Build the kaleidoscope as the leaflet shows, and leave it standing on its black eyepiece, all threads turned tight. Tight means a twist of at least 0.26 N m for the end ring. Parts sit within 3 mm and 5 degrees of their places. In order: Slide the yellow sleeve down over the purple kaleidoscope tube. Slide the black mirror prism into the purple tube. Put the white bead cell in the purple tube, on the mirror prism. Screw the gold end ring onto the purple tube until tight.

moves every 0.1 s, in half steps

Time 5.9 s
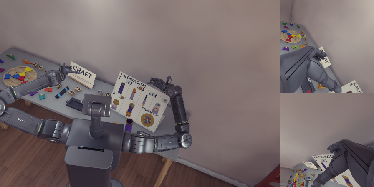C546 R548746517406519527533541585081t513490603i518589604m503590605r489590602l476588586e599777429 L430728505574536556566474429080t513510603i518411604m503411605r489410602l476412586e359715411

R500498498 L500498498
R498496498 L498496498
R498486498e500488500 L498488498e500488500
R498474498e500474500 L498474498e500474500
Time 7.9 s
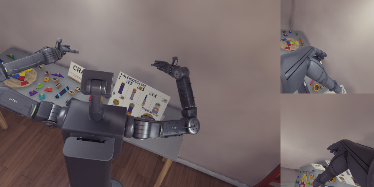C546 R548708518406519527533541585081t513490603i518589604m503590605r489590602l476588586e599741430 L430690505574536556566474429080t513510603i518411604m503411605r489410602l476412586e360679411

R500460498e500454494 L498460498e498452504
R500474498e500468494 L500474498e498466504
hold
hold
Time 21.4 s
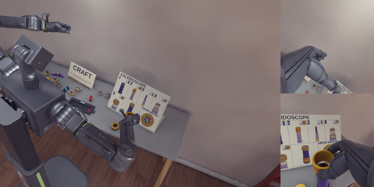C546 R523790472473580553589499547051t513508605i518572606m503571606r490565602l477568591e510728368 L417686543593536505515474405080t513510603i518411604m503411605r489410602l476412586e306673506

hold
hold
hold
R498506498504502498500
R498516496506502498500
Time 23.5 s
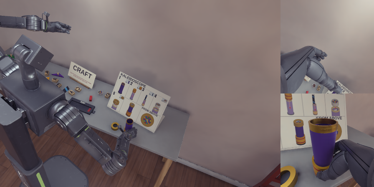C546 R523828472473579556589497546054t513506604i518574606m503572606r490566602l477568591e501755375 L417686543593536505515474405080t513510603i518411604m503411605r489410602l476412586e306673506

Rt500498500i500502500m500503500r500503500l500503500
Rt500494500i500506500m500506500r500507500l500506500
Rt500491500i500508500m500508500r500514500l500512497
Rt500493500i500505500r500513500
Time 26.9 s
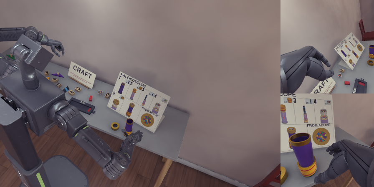C546 R529817458473579556589497546072t512497605i518581606m503581606r490582602l477582589e503741364 L401730537535592481414524455004t513473604i513449605m505463563r492466556l482467550e296699509

L453576484542568514500
L453580482542568512500
L453584482544568510500
L455586482544566506500
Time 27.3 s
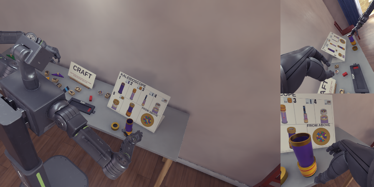C546 R529817458473579556589497546072t512497605i518581606m503581606r490582602l477582589e503741364 L393744535524597493403524499006t513474605i513448605m505463563r492466556l482467550e294701507

L455590484546566504500
L454594486546564504500
L454600486548564504500
L456604488550562502500
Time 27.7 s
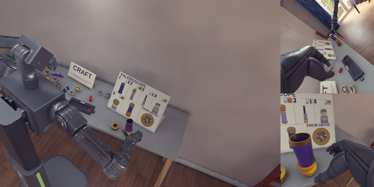C546 R529817458473579556589497546072t512497605i518581606m503581606r490582602l477582589e503741364 L386761533522597510410517541006t513474605i513448605m505463563r492466556l482467550e293703506

L458610490552560502500
L460616493554558500500
L464626495556558500500
L468636499558556500500
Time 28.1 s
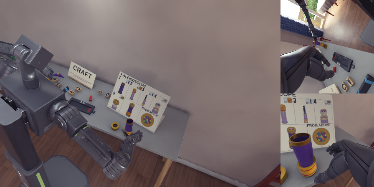C546 R529817458473579556589497546072t512497605i518581606m503581606r490582602l477582589e503741364 L379781533530590531430499572006t513474605i513448605m505463563r492466556l482467550e294705508

L474644503558554502500
L478650507556550504500
L486652511552544506500
L493652516548540508500
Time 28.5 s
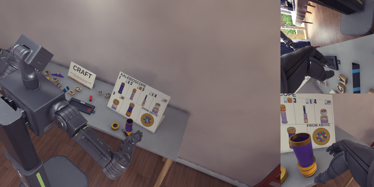C546 R529817458473579556589497546072t512497605i518581606m503581606r490582602l477582589e503741364 L376806535541577548455472584006t513474605i513448605m505463563r492466556l482467550e298714516

L501640516540534507500
L507618516532526507500
L507584514520516505500
L504544508
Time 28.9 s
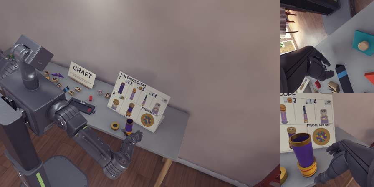C546 R529817458473579556589497546072t512497605i518581606m503581606r490582602l477582589e503741364 L377828538548569555471453583006t513474605i513448605m505463563r492466556l482467550e306728522

L500516504504502502500
hold
hold
hold
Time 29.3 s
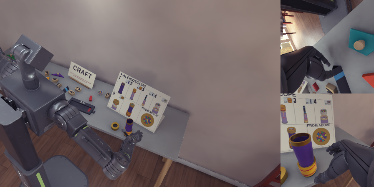C546 R529817458473579556589497546072t512497605i518581606m503581606r490582602l477582589e503741364 L377830539547568556472451583006t513474605i513448605m505463563r492466556l482467550e307730523

hold
L502506506
L504514512
L505520518
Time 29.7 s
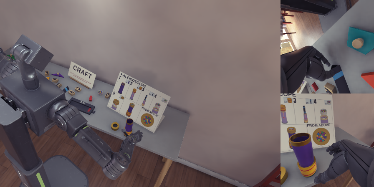C546 R529817458473579556589497546072t512497605i518581606m503581606r490582602l477582589e503741364 L378831540547568556472451583006t513474605i513448605m505463563r492466556l482467550e308731523

L503522520
L503516520
L503510518
L503506516
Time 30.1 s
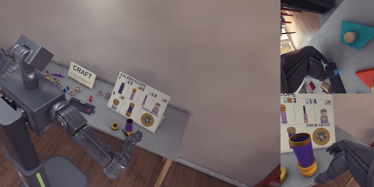C546 R529817458473579556589497546072t512497605i518581606m503581606r490582602l477582589e503741364 L379834543547568556472452583006t513474605i513448605m505463563r492466556l482467550e309734524

L502504512
L500502508
hold
hold
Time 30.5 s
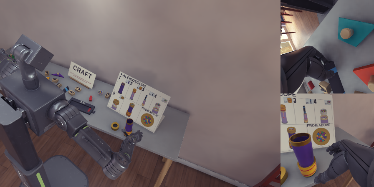C546 R529817458473579556589497546072t512497605i518581606m503581606r490582602l477582589e503741364 L379835545547568556472452583006t513474605i513448605m505463563r492466556l482467550e310735524

Lt500497500i500502500
Lt500495500i500504500
Lt500495500i500504500
Lt499495500i500505500
Lt500495500i501505500
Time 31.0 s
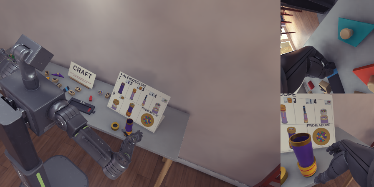C546 R529817458473579556589497546072t512497605i518581606m503581606r490582602l477582589e503741364 L379835545547568556472452583000t513469605i513452606m505463563r492466556l482467550e310735524

Lt500495500i501505500
Lt501496498i501505498
Lt501487495i502513495m500500498r500500498l500500498
Lt502480490i503519490m500500497
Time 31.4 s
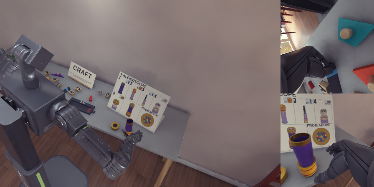C546 R529817458473579556589497546072t512497605i518581606m503581606r490582602l477582589e503741364 L379835545547568556472451583000t513467604i514455605m505463561r492466555l482467549e310735524

Lt503479490i504520490r500500497l501500498
Lt502479491m500500497l501499498
Lt502481491r500500498
Li504520490m500500497r500500498l500500498
Lr500500498l500500498
